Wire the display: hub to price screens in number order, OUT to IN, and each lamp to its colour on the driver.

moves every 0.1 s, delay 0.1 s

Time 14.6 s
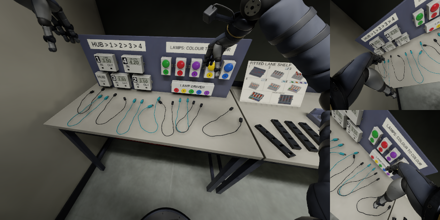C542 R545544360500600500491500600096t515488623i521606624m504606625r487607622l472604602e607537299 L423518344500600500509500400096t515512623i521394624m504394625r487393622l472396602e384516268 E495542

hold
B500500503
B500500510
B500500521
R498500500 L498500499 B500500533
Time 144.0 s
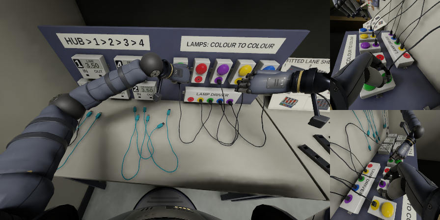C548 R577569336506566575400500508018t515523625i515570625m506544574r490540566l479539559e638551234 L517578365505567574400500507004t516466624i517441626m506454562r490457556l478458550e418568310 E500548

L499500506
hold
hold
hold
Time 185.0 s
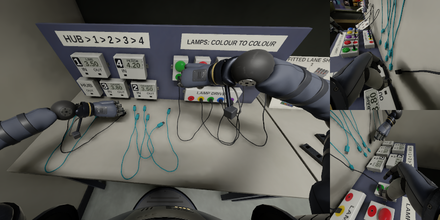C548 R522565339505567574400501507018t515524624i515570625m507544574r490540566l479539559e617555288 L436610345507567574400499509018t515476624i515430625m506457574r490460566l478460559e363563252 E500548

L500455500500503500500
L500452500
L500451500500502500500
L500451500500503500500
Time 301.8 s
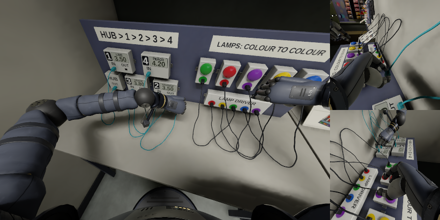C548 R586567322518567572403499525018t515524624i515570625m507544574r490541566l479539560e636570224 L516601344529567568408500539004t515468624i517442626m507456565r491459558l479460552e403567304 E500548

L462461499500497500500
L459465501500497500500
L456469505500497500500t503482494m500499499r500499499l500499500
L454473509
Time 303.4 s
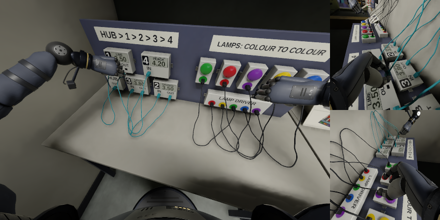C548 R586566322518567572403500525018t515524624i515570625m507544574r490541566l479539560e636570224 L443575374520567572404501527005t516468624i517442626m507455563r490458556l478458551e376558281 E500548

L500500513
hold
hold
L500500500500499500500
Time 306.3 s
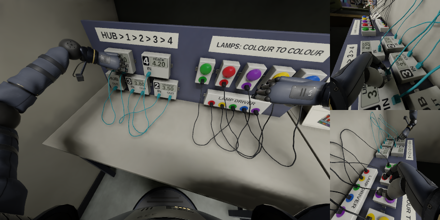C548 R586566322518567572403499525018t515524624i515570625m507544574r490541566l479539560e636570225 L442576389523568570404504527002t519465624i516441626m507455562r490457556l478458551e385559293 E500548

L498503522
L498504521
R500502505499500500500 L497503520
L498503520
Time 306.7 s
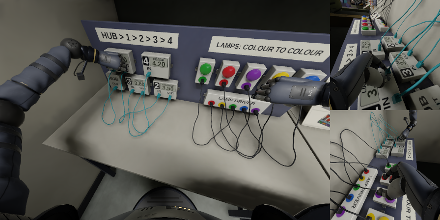C548 R586566322518566572403499525018t515524624i515570625m507544574r490541566l479539560e636570226 L442576391523568570404504528001t519463623i517439626m507455562r490457556l478458551e387559295 E500548

hold
hold
L499503512
L499503506
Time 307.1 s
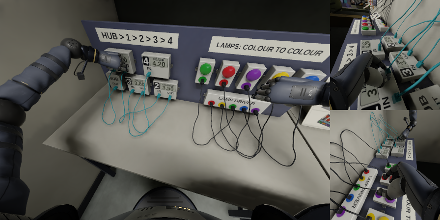C548 R586566322518567572403499525018t515524624i515570625m507544574r490541566l479539560e636570226 L442576391523568570404504528001t520463623i517438626m507455562r490457556l478458551e387559295 E500548

L499502500
L500501495e491496492
L500500496e494497494
hold
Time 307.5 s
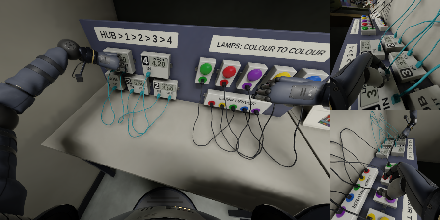C548 R586567322518567572403500525018t515524624i515570625m507544574r490541566l479539560e636570224 L442576387522567571404504526002t516464623i516439626m507455562r490457556l478458551e383558290 E500548

R499500499 L500500497
R499500500 Lt505467483
hold
L500499499 B500500500
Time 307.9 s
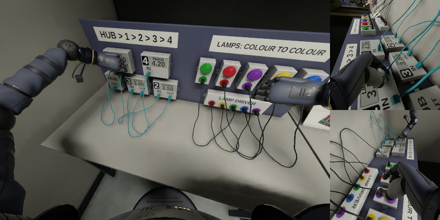C548 R586567322518567572403500525018t515524624i515570625m507544574r490541566l479539560e636569223 L442576387522567571403504526002t516464623i515439626m507455562r490457556l478458551e383558289 E500548

hold
hold
hold
L500499499
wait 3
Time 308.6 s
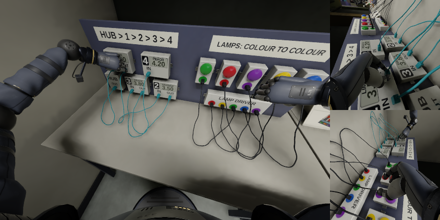C548 R586567322518567572403500525018t515524624i515570625m507544574r490541566l479539560e636569224 L442576387522567571403504526002t516464623i515439626m507455562r490457556l478458551e383558290 E500548

Lt505468484i508536481
Lt502484494i503519493
Lt500501500i500499500
R500500499 Lt500501500i500498500
L500500500t500502500i500497500
L500500500t500503500i500497500
Lt500505500i500496499m500501503r500501502l500501502
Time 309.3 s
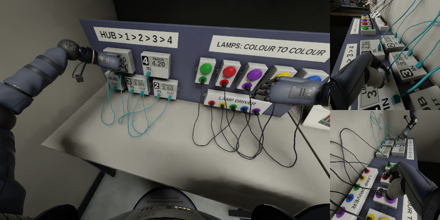C548 R586567322518567572403500525018t515524624i515570625m507544574r490541566l479539560e636569224 L442576387522567571403504526007t516467624i515436626m507455562r490457556l478458551e383558290 E500548

Lt499505500i499498499m500501504r500501504l501502503
Lt499502501i500500499m500501509r500503505l501502506
L498496496t499509501i500493500m500502505r500501506
L496490490t499514500i500487500m499500506l500500503
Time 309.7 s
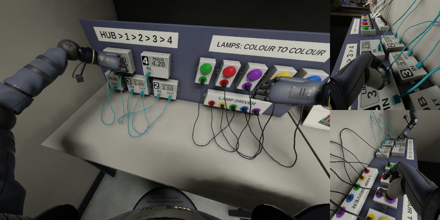C548 R586567322518567572403500525018t515524624i515570625m507544574r490541566l479539560e636569224 L442576387522567571403504526012t515472624i515434625m507457569r490460561l479460556e383558290 E500548

L491484483t500512500m499499504r500500504l500500502
L485480476l500500502
L478479470
L473481467t500501500r500500501
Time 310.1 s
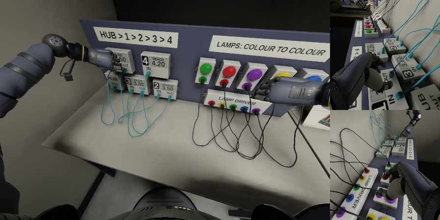C548 R586567322518567572403500525018t515524624i515570625m507544574r490541566l479539560e636569224 L437569379521567571403504526031t515485624i515421625m506457574r490460565l479461559e378556284 E500548

L472484467
L473488468e481493469
L477491474
L483493482
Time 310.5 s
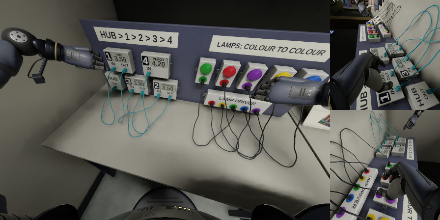C548 R586567322518567572403500525018t515524624i515570625m507544574r490541566l479539560e636569224 L425562365521566572403504525032t515486624i515421625m506456574r490460566l479460559e370554271 E500548

L491496490
L496499496
hold
hold
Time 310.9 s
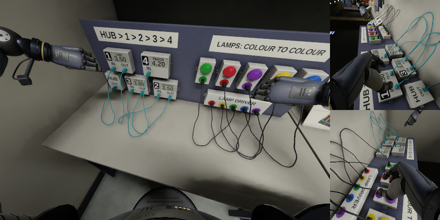C548 R586567322518567572403500525018t515524624i515570625m507544574r490541566l479539560e636569224 L422561361522567571403504526032t515486624i515421625m506456574r490460566l479460559e367554265 E500548

hold
hold
hold
hold
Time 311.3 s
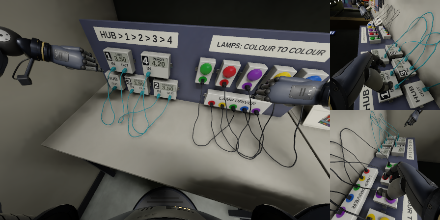C548 R586567322518567572403500525018t515524624i515570625m507544574r490541566l479539560e636569224 L422561361522567571403504526032t515486624i515421625m506456574r490460566l479460559e367554265 E500548

hold
hold
hold
hold
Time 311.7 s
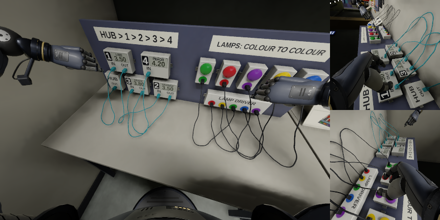C548 R586567322518567572403500525018t515524624i515570625m507544574r490541566l479539560e636569224 L422561361522567571403504526032t515486624i515421625m506456574r490460566l479460559e367554265 E500548

done
